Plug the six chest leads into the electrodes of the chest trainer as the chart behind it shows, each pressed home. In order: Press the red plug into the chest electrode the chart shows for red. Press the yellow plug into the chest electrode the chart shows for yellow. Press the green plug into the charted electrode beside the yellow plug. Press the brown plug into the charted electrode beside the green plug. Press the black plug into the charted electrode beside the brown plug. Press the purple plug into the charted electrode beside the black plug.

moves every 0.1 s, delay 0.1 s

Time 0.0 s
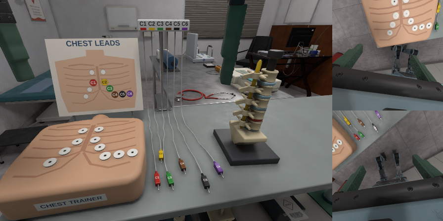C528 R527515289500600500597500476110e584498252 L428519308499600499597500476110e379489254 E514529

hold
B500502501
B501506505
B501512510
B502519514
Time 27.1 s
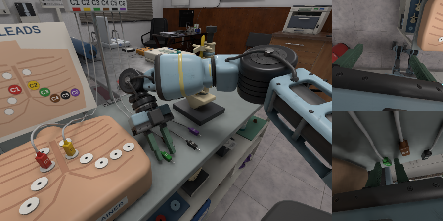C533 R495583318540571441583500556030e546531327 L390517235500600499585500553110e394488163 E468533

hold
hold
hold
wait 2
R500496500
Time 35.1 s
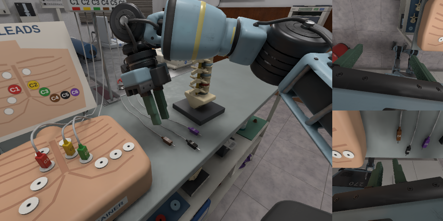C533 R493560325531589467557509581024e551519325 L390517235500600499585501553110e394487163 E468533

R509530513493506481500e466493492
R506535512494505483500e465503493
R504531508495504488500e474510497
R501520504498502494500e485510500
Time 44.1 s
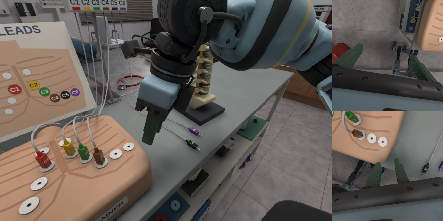C533 R489555308478598498533509594030e574520324 L390517235500600499585500553110e394487163 E468533

R530506518489510470500e480497502
R528508517490509471500e482499502
R526509516491509473500e483498501
R524515517491508475500e485491498
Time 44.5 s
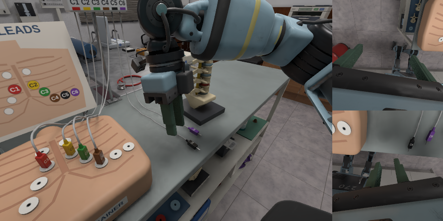C533 R502557315520596481549506587030e566519325 L390517235500600499585500553110e395487163 E468533

R521523520491508476500e482486496
R519531521492507478500e478490497
R515536520494506482500e478502501
R510532516496504487500e482507502
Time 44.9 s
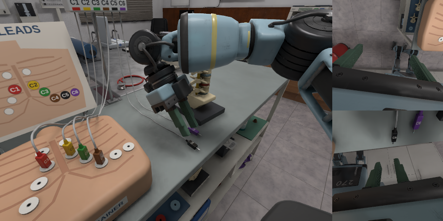C533 R511567324549580465560498580030e558515324 L390517235500600499585500553110e395487163 E468533

R506522509498502493500e487506502
R503512503e495505502
R501504500500500499500
hold
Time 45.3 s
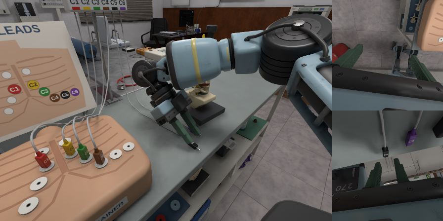C533 R514577328557571459563494577030e553518325 L390517235500600499585500553110e395487163 E468533

hold
hold
R500507500501499500500
R501513500501497500500
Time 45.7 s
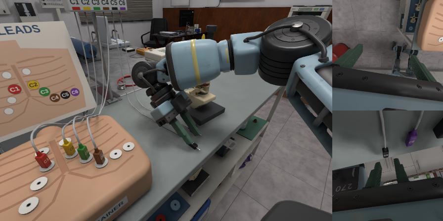C533 R514577328558571459563493577030e552518325 L390517235500600499585500553110e395487163 E468533

R501514500
R500511501
R500506501
R500502500
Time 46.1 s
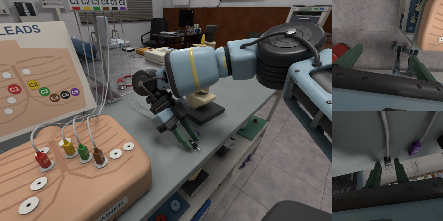C533 R515583328559571461561493579030e552521325 L390517235500600499585500553110e395487163 E468533

hold
hold
R500500500500500500470
hold
hold
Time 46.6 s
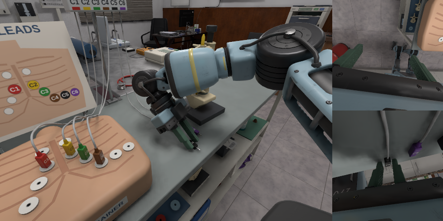C533 R515583328559571461561493579015e552521326 L390517235500600499585500553110e395487163 E468533

hold
R499496499
R497489497500500501500
R491477492502498506500
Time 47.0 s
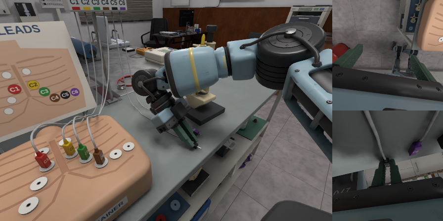C533 R514581328559571461561493579012e552521325 L390517235500600499585500553110e395487163 E468533

R484463485505496514500e512473490
R477454478507493521500
R472453474509492526500e523478490
R470460476510491528500e524493496
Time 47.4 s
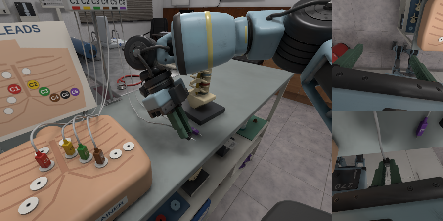C533 R506565320542586472555500583012e557511322 L390517235500600499585500553110e395487163 E468533

R470472481510491529500e521507502
R470484486510491530500e520515505
R470490490510490530500e519521507
R470493491511490530500e516527509
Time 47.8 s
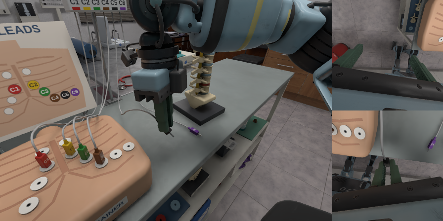C533 R493554313503600491541507591012e566512322 L390517235500600499585500553110e395487163 E468533

R470494491511491531500
R470494491510491530500
R470496491510490529500
R471502491510491527500
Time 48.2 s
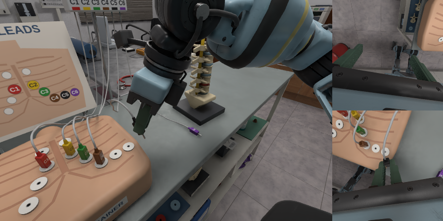C533 R480551309460591504524506597012e573521324 L390517235500600499585500553110e394487163 E468533

R474509490508492524500
R479512490506494518500
R486510493504496512500
R493507496502498506500
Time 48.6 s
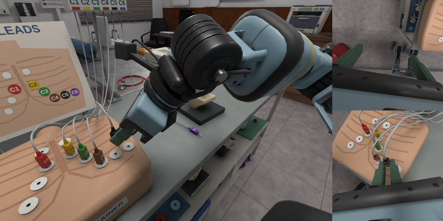C533 R470555305432573508513501599012e578529325 L390517235500600499585500553110e394487163 E468533

hold
hold
R500500501
hold
